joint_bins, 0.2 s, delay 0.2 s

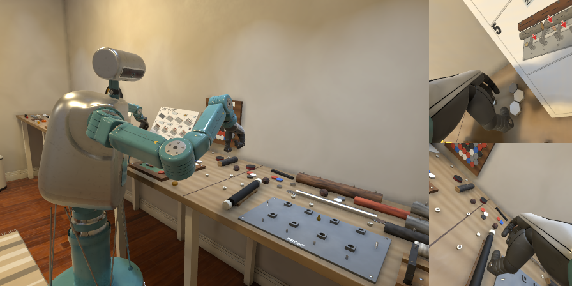R joints 84 50 -46 107 71 -83 19, 582 -221 189, 4 2 -100, 88 48 4, 23, tips 17 21 106, 16 73 107, 6 44 74. L joints 83 103 -91 52 92 -38 11, 268 874 58, -10 11 -99, -55 -84 -4, 22, tips 17 -21 107, 17 -73 108, 6 -44 74. Torso joints 179. Base. Camera 199 -1125 446, 30 93 -22, 95 -30 5

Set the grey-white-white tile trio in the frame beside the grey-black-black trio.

128 128 128 128 128 128 128 62 128 128 128 128 128 128 128 128 128 128 127 125 126 131 130 127 59 128 128 128 128 128 128 128 128 128 128 128 128 128
